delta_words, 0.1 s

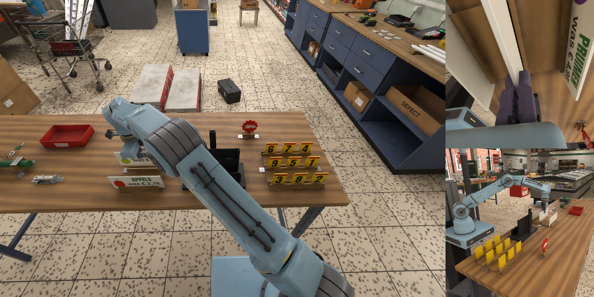R -322 556 495, 0 100 0, -2 0 100, 4. Camera 1519, 0 73 69, 100 0 0

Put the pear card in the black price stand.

R right 28 up 39 away 3 tipaway 0 close 4
